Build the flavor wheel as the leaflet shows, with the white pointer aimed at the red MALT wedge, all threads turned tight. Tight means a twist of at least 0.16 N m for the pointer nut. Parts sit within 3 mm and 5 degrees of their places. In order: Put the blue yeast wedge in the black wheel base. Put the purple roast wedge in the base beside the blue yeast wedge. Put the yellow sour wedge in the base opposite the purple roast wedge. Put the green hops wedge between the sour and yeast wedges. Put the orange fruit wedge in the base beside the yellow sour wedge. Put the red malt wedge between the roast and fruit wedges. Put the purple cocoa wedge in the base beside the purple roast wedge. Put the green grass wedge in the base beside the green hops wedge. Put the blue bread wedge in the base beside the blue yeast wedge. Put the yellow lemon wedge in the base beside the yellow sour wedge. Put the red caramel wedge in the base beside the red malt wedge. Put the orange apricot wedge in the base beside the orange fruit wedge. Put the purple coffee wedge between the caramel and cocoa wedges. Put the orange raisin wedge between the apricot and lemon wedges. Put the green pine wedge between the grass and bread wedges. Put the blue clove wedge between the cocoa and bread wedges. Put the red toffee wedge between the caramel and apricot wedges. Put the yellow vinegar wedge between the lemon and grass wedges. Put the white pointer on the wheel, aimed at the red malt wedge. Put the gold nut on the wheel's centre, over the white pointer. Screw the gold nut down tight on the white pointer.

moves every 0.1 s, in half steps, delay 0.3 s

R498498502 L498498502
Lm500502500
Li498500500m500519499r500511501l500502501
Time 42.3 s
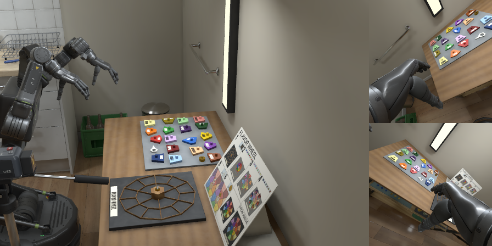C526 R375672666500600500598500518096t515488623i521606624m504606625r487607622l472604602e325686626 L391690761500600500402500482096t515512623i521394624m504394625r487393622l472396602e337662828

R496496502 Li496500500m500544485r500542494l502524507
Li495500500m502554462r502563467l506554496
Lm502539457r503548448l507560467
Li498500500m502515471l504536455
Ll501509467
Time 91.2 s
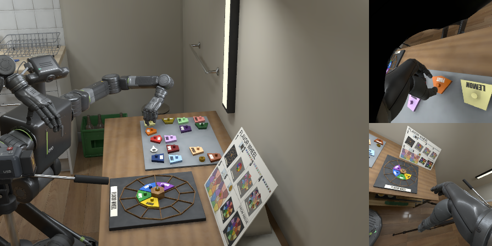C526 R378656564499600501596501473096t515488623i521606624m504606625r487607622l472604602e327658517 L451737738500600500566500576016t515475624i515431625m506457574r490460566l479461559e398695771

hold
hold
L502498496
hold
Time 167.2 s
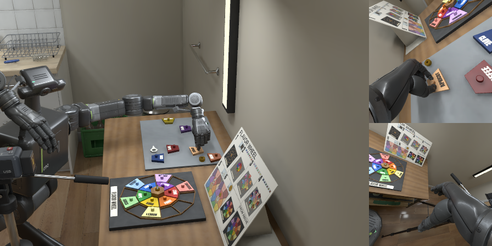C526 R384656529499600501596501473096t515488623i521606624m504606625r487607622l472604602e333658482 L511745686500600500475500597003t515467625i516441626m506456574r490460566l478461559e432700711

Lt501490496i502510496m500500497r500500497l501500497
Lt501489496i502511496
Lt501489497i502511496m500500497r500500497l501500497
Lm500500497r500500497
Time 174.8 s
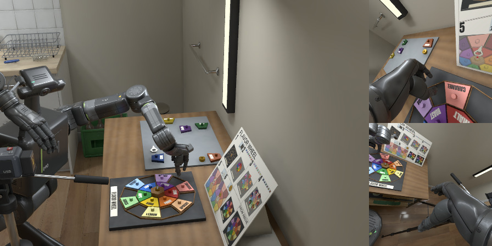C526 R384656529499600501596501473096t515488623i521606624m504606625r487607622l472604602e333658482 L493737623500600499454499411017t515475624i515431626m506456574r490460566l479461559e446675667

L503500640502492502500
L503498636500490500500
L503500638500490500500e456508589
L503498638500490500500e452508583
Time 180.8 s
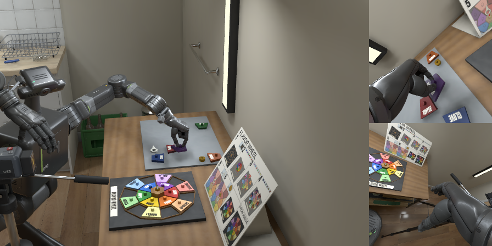C526 R384656529499600501596501473096t515488623i521606624m504606625r487607622l472604602e333658482 L491733667500600500400500499002t516465624i517443626m507455563r490457556l478458551e414683729

L491498360498572500500e557484437
L491502364498568500500e557488433
L491508374498562500500e554498429
L494510402498550500500
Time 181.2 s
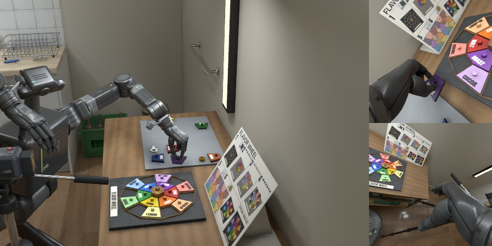C526 R384656529499600501596501473096t515488623i521606624m504606625r487607622l472604602e333658482 L488733636500600501414500551002t516465624i517443626m507455563r490457556l478458551e426677716

L495512436498532498500
L497508468498516500500
L498502490498506500500t500493498i500507497
Lt501496499i500504498m500500501
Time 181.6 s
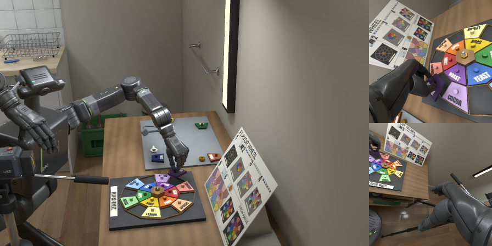C526 R384656529499600501596501473096t515488623i521606624m504606625r487607622l472604602e333658482 L487735618500600500435500576002t516465624i517443626m507455563r490457556l478458551e434677706

Lm500500502r500501502l501501501
Lm500500502l501501502
Lt500496499m500500502r500501502
hold
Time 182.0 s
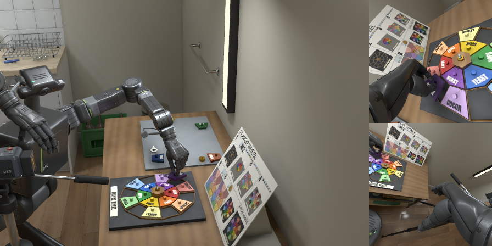C526 R384656529499600501596501473096t515488623i521606624m504606625r487607622l472604602e333658482 L486736615500600500439500579002t516466624i516442625m507455564r490458557l478458551e436678703

L500500504
hold
hold
hold
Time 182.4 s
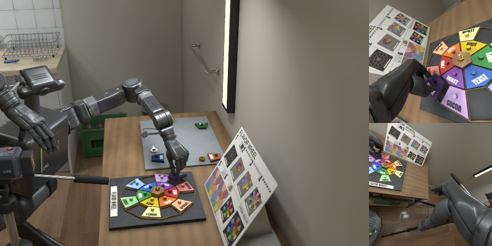C526 R384656529499600501596501473096t515488623i521606624m504606625r487607622l472604602e333658482 L486736615500600500439500579002t516466624i516442625m507455566r490458559l479459553e436678704

L496510502506508496500
L494522504512514494500
L492530502514512492500
L494526498510506492500
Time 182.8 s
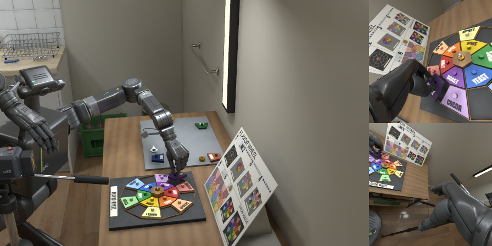C526 R384656529499600501596501473096t515488623i521606624m504606625r487607622l472604602e333658482 L487736615500600500439500579003t516466624i516442625m507455566r490458559l479459553e436678704

L492516494
L492508492500500500500t500497499i500503499l500500501
L496506498490500506500t500499500i500501500l500500501
L502508506484500512500t500501500i500499500l500500499
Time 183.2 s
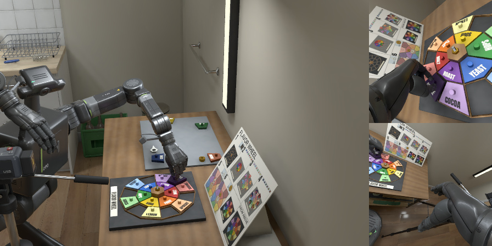C526 R384656529499600501596501473096t515488623i521606624m504606625r487607622l472604602e333658482 L486742616506600507444497583003t516466624i516442625m507455566r490458559l479459553e437679702

Lt501501500i500498500l500500499
L502500504494500504500t501502500i500498500
Lt500502500i499498500
Li500498500
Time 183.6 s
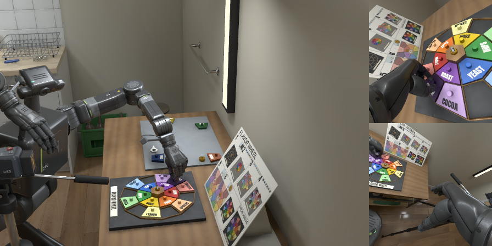C526 R384656529499600501596501473096t515488623i521606624m504606625r487607622l472604602e333658482 L485744615501600501444499583004t515467625i516441625m507455566r490459559l478459553e437682703

hold
L498492502i500498500m500500502r500500502l500500502
L498480502m500499503l500500503e498488500
L504468508t499505500i499494500m500501506l501502505e496486502
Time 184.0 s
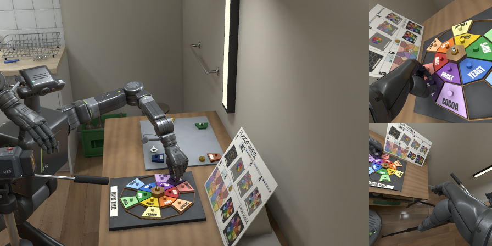C526 R384656529499600501596501473096t515488623i521606624m504606625r487607622l472604602e333658482 L485744615500600500444500583007t516469625i516439625m507455566r490459559l478459553e436683704

L514464520500498500500t499506500i499494500m500502504r500500502l501502503e492486508
L533468543500496500500m500501504r500500502l501501503
L555482569500494500500r500500502
L572494590500494500500r500500502
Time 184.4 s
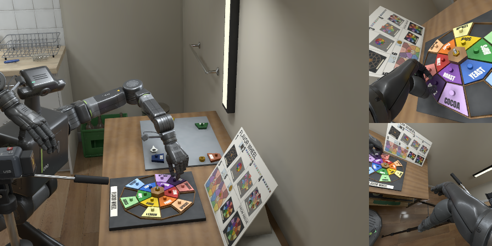C526 R384656529499600501596501473096t515488623i521606624m504606625r487607622l472604602e333658482 L486740616500600500444500583012t515472625i515434625m507456571r490459561l478461557e436681704

L580500600500494500500r500500502
L582498602500494500500e496516510
L582498602500492500500r500500501e500512502
L582498602500492500500r500501501e508512492
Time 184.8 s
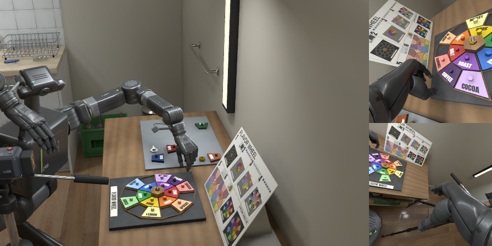C526 R384656529499600501596501473096t515488623i521606624m504606625r487607622l472604602e333658482 L498737630500600500441500581016t515475624i515431625m507456574r490459564l479461559e434682708

L582498602500492500500
L582498600500494500500r500501501
L578498596500494498500
L566502583502494498500
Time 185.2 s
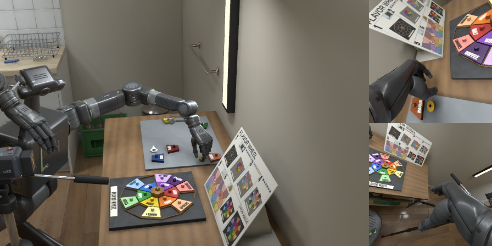C526 R384656529499600501596501473096t515488623i521606624m504606625r487607622l472604602e333658482 L514737650499600500437500578017t515475624i515431625m507456574r490459565l479461559e434685709

L547504561502494498500
L527502533
hold
L502496504
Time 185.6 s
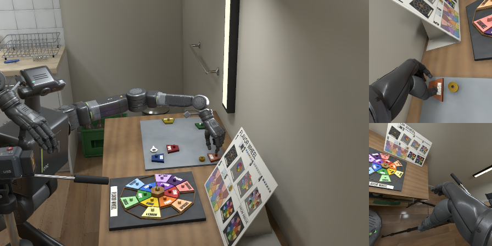C526 R384656529499600501596501473096t515488623i521606624m504606625r487607622l472604602e333658482 L529738667499600499434500575017t515475624i515431625m507456574r490460566l479461559e439690701

hold
hold
L498498500
hold
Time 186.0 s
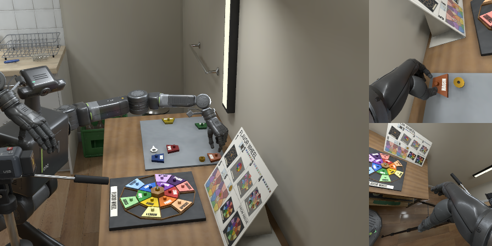C526 R384656529499600501596501473096t515488623i521606624m504606625r487607622l472604602e333658482 L532738670500600500434500575017t515475624i515431625m507456574r490460566l479461559e441691697

L498502500t500497500i500502500
L498512500t501492499i501507499m500500499r500500498l500500499
L500522500t500495500i500504500m499500501r500499500l500500501
L500528500t500496500i500504500r500500501l500500501
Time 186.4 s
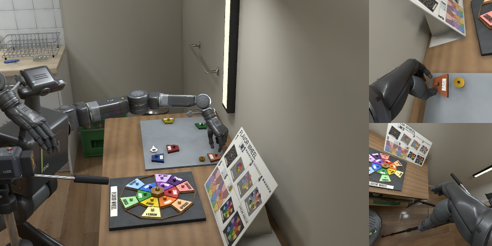C526 R384656529499600501596501473096t515488623i521606624m504606625r487607622l472604602e333658482 L532738670500600500433500575016t515475624i515432625m507456574r490460566l479461559e441691697

L500526498t500497500i500503500m500500501r500500501
L498520498t500496500i500504500
L498512500t500496500i500504500
Lt499496500i500504500
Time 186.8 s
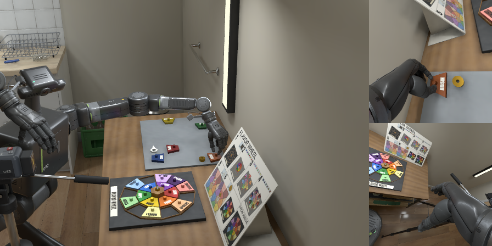C526 R384656529499600501596501473096t515488623i521606624m504606625r487607622l472604602e333658482 L532743670500600500433500575006t515468624i516437625m506457574r490460566l478461560e441694696

Lt500498500i500499500
Lt500497499i500503499l501500499
Lt501492497i501508497m500500497r500500497l501500497
Lt501490496i502512496
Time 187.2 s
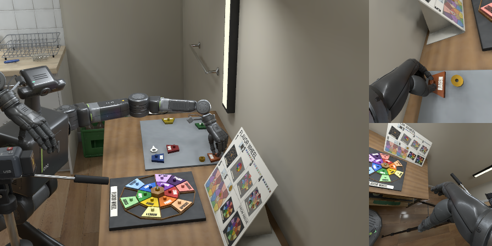C526 R384656529499600501596501473096t515488623i521606624m504606625r487607622l472604602e333658482 L532745670500600500433500575002t515465625i516440626m506457574r490460566l478461560e441695696

Lm500500497r500500497l501500497
Lt501490497m500500497r500500497l501500497
Lm500500497r500500497
L496496500i502509497m500500497r500500497l500500498
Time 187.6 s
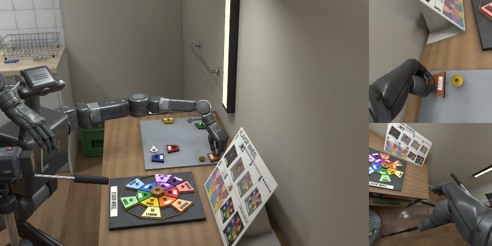C526 R384656529499600501596501473096t515488623i521606624m504606625r487607622l472604602e333658482 L532745670500600500433500575001t515464624i516441625m507456572r490460563l479461557e441695696

hold
Lm500500497r500499497l500499498
hold
Li501510497m500500497l500499498
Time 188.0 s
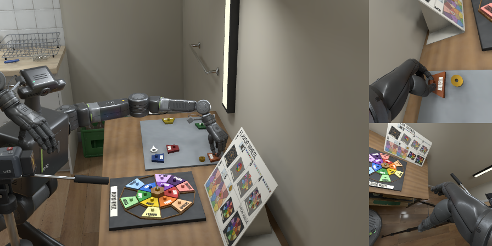C526 R384656529499600501596501473096t515488623i521606624m504606625r487607622l472604602e333658482 L532745670500600500433500575001t515464624i516441625m507456568r490460560l479461554e441695696

hold
L498494498m500499498r499499499l500499499
L498480498
L496462498e502476500
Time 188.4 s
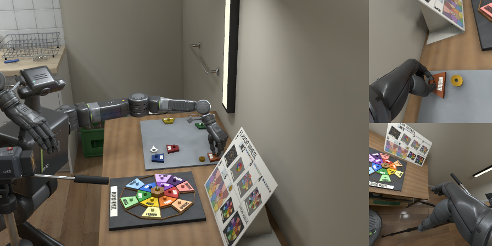C526 R384656529499600501596501473096t515488623i521606624m504606625r487607622l472604602e333658482 L532745670500600500433500575001t515464624i516441625m507456565r490459557l479460552e441694697

L486440488500492500500t502490497m500500499r500498499
L473430477500484502500
L455432457500472500500
L443444443500464500500
